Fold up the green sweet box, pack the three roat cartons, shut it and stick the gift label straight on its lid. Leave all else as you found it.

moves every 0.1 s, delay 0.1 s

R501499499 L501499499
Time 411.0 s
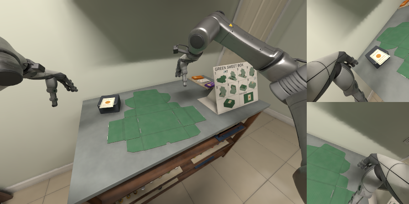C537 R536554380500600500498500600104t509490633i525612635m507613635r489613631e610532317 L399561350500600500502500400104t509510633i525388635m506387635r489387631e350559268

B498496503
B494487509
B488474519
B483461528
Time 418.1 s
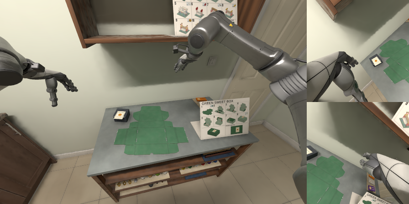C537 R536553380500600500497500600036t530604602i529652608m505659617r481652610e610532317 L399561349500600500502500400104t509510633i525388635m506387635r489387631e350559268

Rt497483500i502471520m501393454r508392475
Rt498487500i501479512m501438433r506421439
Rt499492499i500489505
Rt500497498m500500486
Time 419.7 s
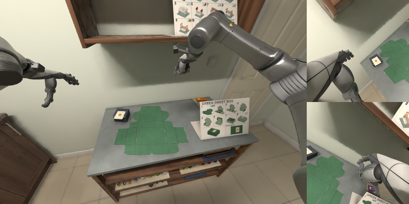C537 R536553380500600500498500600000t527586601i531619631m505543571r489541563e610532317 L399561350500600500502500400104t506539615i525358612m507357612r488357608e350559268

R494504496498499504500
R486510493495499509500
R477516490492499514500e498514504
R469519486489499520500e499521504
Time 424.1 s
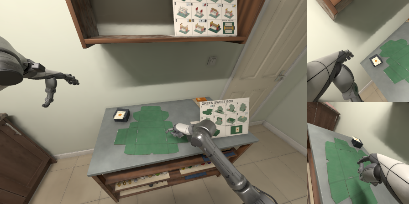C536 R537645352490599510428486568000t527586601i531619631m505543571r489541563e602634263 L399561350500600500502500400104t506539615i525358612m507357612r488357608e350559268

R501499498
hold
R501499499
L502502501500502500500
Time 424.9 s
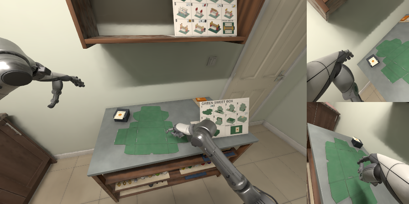C536 R538645352491599510428486568000t527586601i531619631m505543571r489541563e602634263 L404571357501600495485495401104t506539615i525358612m507357612r488357608e354566274

L533548531496525498500e527542533
L543555533497528498500e535545536
L553560532498531499500e542547537
R501499499500500501500 L564563530500533498500e549547536
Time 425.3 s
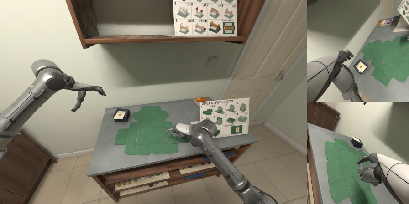C536 R538645352491599510428487568000t527586601i531619631m505543571r489541563e602634263 L422594370500599489446491416104t506539615i525358612m507357612r488357608e367583288

L573564525501534498500e555546534
R501499499 L579562520503534498500e559541530
L581557513504533498500e559536525
L579549506505530498500e557530520
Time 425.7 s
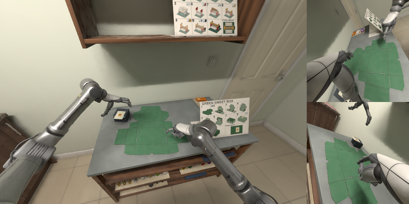C537 R537645352490599510428486568000t527586601i531619631m505543571r489541563e602634262 L453619378498600492413495450104t506539615i525358612m507357612r488357608e390600300

L573542501506527498500e552525515
L562533498506522498500e544518511
L548523496505517498500e534513507
L532514496503511498500e524508504
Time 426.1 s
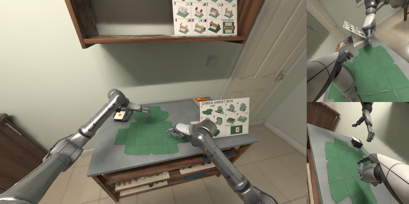C537 R537645352490599509428486568000t527586601i531619631m505543571r489541563e601634262 L477632378499600499403499478104t506539615i525358612m507357612r488357608e407608305

L516506497502505499500
hold
L499500499
hold
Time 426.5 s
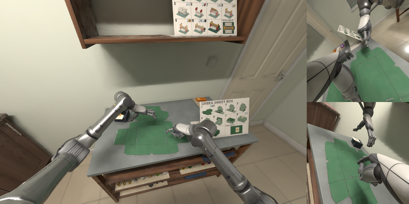C537 R537645352490599510428486568000t527586601i531619631m505543571r489541563e601634262 L480633378500600500402500480104t506539615i525358612m507357612r488357608e411609305

L499499499
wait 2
L499498498
hold
L500498498
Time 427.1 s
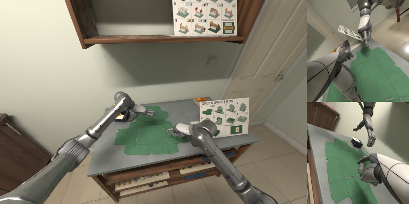C537 R537645352490599510428486568000t527586601i531619631m505543571r489541563e601634262 L479633377500600500402500480104t506539615i525358612m507357612r488357608e410609305

hold
hold
R494503491500504500500 L506511498500503500500
R488507482500509500500 L513524497500505500500
R481511474500513499500 L520538496500507500500
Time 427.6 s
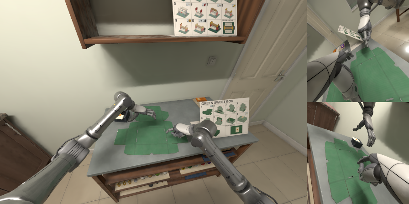C537 R535647349490599510432486572000t527586601i531619631m505543571r489541563e598637259 L482638377500600500401500483104t506539615i525358612m507357612r488357608e412611305

R477513469499516499500 L524545496500508500500
R475514467499517500500 L526550497500509499500
R476514467500518500500 L524550497501508499500
R476515468500518499500 L519552497501505500500
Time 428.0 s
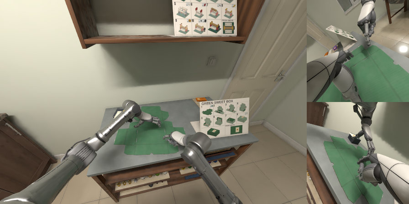C537 R526653337493599511452487586000t527586601i531618631m505543571r489541563e583646244 L492658376500600499400500495104t506539615i525358612m507357612r488357608e422615305

R476515468499517499500e463511465 L512552498501503500500
R477518472499517499500e478505475 L505542499
R478521477499517499500e490502484 L501528499
R479523480499517500500e494500490 L500517499
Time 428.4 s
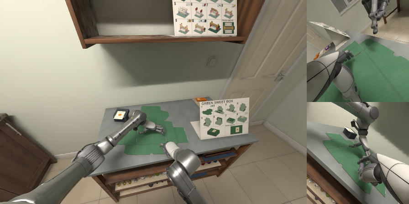C536 R518659327496599511472488595000t527586601i531619631m505543571r489541563e573648232 L496674376500600499400500498104t506539615i525358612m507357612r488357608e428618303

R480523482499517500500e494501495 L500512499
R483520485499514500500e495501500 L500508499
R487516489499511500500e496501503 L499508499
R492509494499506500500e498500504 L499508499
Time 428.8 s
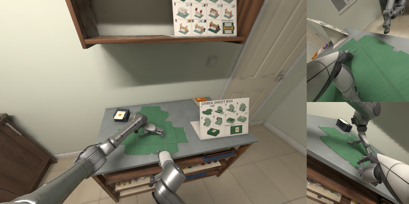C536 R510668320499599511495489599000t527586601i531619631m505543571r489541563e571649231 L496678377499600501400499498104t506540614i525357611m507357611r488357608e430618304

Lm500501502
R500500501500500500500
hold
Lm499501503
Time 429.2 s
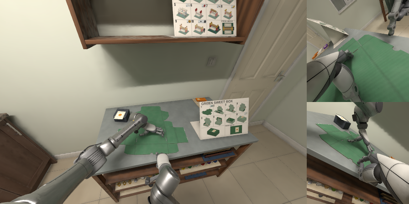C536 R509669320499599511497489599000t527586601i531619631m505543571r489541563e571649232 L496678377499600501400499498104t506540614i525357611m507355611r488357608e429618304

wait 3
R500500501 Lm499503503
Lt500499500
Lt500499501m499504504
hold
Lm498505504
R500503500e504500504
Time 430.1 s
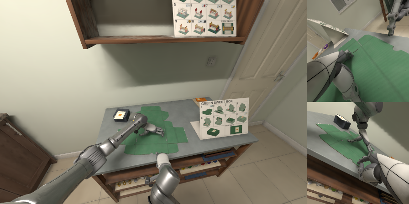C536 R509669320499599511497489599000t527586601i531619631m505543571r489541563e571649232 L496678377499600501400500498104t506540614i525357611m507355612r488357608e429618304

R500510500e513499510
R500514501e515498511 Lm499506504
R501514501e510498506 Lm499506504
R501510502
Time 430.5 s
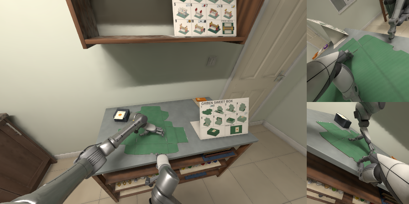C536 R509674320499599511497489599000t527586601i531619631m505543571r489541563e575648235 L496677377500600501400500498104t506540614i525357611m507356612r488357608e429618304

R500505504 Lm499506504
R500501505 Lm499507504
R500500506
R500500505
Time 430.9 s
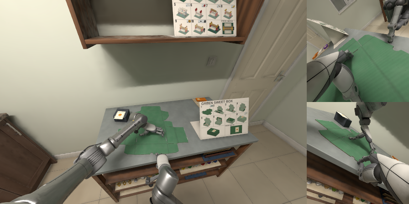C536 R509675322499599511497489599000t527586601i531618631m505543571r489541563e575648236 L496677377499600501400499498104t506540614i525357611m507356611r488357608e429618304

R500500505 Lm499508504
R500500504 Lm499508505
Ri500504499
R500501502i500506498 Lm499509505
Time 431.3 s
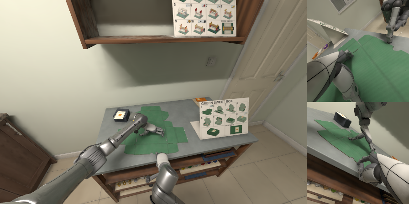C536 R509675324499599511497489599000t527586601i531614633m505543571r489541563e575648237 L496678377499600501400499498104t506540614i525357611m506356611r488357608e429618304

hold
Lt500498502
Ri500508497 Lm499509506
R500499502500500500500i500509497 Lm499510506
R500498502502500500500i500510496
R500496502505501500500i501511496
R500493503507501500500
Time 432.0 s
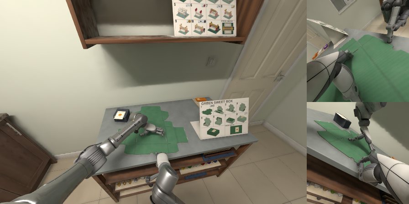C536 R509674324499599514497485599000t527586601i530613633m505543571r489541563e575648236 L496677377500600501400500498104t506540614i525357611m506356612r488357608e429618304

R500488504506500500500i501513495 Lm500510506
R500484507504500500500 Lm500510506
R500481510i501513495
R499481511i500497501e496500515
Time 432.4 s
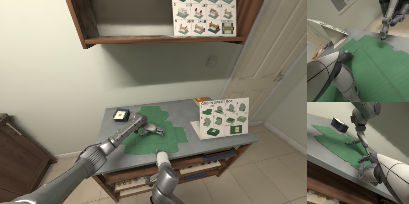C536 R509669326499598520497480598000t527586601i531626628m505543571r489541563e575648237 L496677377500600501400500498104t506540614i525357611m506357612r488357608e429618304

R500481512499500500500i500493503e496499519 Lm500510506
R499482514498500500500 Lm501510506
R499484516496500500500e494498527
R501485508496498500500e503497524 Lt500497502
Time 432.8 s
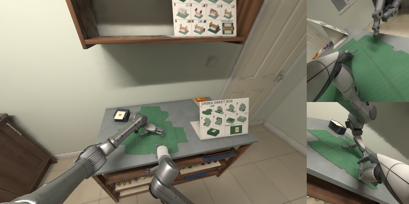C536 R509661333499599517497483599000t527586601i531619631m505543571r489541563e573648246 L496678377500600501400500498104t506540614i525357611m506357612r488357608e429618304

R504485492498494500500e513497508
R507497477501490500500e526497488 Lm501511505
R510517472503486500500 Lm500511506
R511534478505484501500
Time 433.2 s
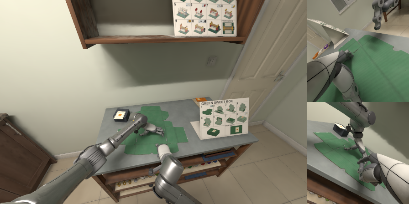C536 R512663324497598518481482596000t527586601i531619631m505543571r489541563e583646243 L496677377500600501400500498104t506540614i525357611m506358612r488357608e429618304

R510540490506483502500
R509535501507483503500
R508525510507484503500
R507513514506488503500 Lm501509505
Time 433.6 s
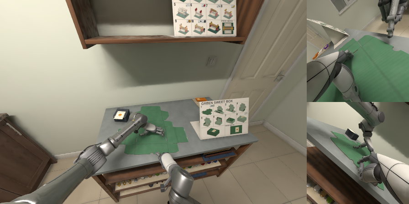C536 R515675326489596526461472588000t527586601i531619631m505543571r489541563e599641238 L496677377500600501400500498104t506540614i525357611m506358612r488357608e429618304

R504502514504493502500 Lt500497503
R501493513502496502500 Lm501509505
R499487511e507495517
R499483512499500500500e505494522
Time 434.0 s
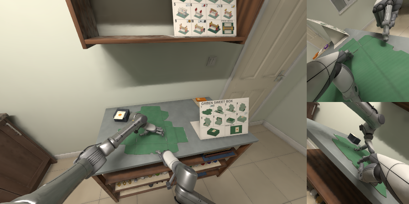C536 R515673330485595528457469585000t527586601i531619631m505543571r489541563e604638243 L496677377500600501400500498104t506540614i525357611m506358612r488357608e429618304

R499482514497500498500 Lm501508505
R499481518496500498500
R499483521495500497500
R499485523494500497500
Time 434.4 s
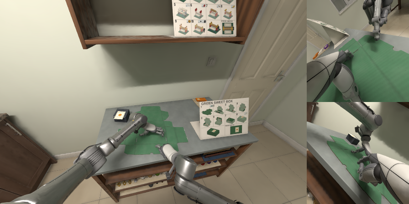C536 R515665338489597522456476587000t527586601i531619631m505543571r489541563e604635255 L496678377500600501400500497104t506540614i525357611m506358612r488357608e429618304

R499488524493500496500
R499491524494500497500 Lt500496503
R499495524495500497500 Lm501507505
R499499521496500498500
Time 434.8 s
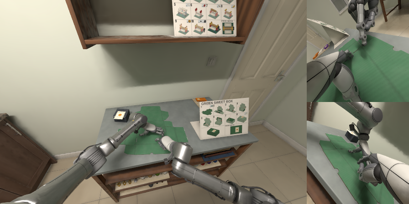C536 R515663347493599513455485588000t527586601i531619631m505543571r489541563e603631269 L496678377500600501400500497104t506540614i525357611m507358612r488357608e429618303

R499502519497500498500
R500500502498498499500
R504494476499494499500e516493496
R509491458502490498500 Lm501507505
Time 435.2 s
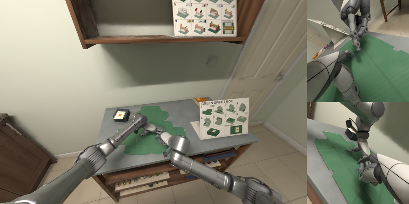C536 R516662346494599510452488587000t527586601i531619631m505543571r489541563e605629272 L496677377500600501400500497104t506540614i525357611m507358612r488357608e429618303

R514494458506488496500
R516498465510487494500
R518500470512487494500 Lm501506504
R523501474512488494500
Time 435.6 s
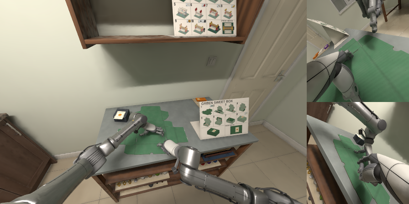C536 R523660331499597524435481573000t527586601i531619631m505543571r489541563e616626262 L496677377500600501400500497104t506540614i525357611m507358613r488357608e429618304

R530501477512488494500
R537501479512488494500
R543501480513487494500 Lt500496504
R545502481513488494500
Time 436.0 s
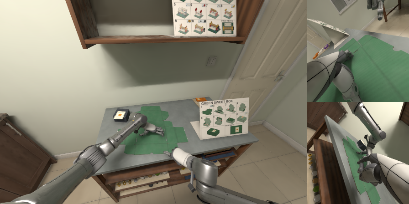C536 R539660323501591542421475556000t527586601i531619631m505543571r489541563e631615246 L496677377500600501400500497104t506540614i525357611m507358613r488357608e429618304

R546502482513488494500
R542502484511489494500 Lm501505504
R536501486510491495500
R524501491507494497500
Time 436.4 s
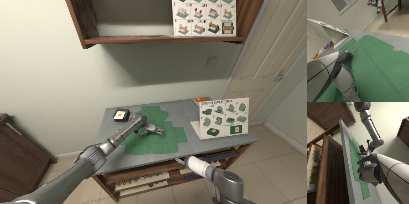C536 R554660318501584554413474542000t527586601i531619631m505543571r489541563e641602229 L495677377500600501400500497104t506540614i525357611m506358613r488357608e429618304

R511501496503497498500
hold
hold
Lt500495504m501505503
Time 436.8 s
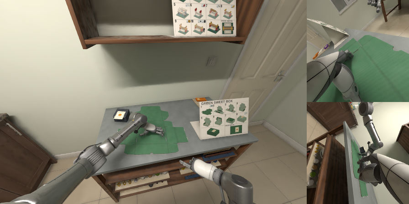C536 R557660317501583556412474539000t527586601i531619631m505543571r489541563e642601226 L496677377500600501400500497104t506540614i525357611m507358613r488357608e429618304

hold
Lm501504503
R498500499
hold
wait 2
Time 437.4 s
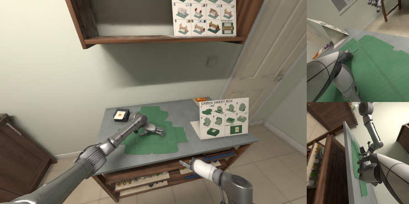C536 R556660316501583556412474539000t527586601i531619631m505543571r489541563e642601226 L495677377500600501400500497104t506540614i525357611m507358612r488357608e429618304

R493500500498504502500
R486500501497508503500e492514505
R479501502495512505500
R476501503494514506500
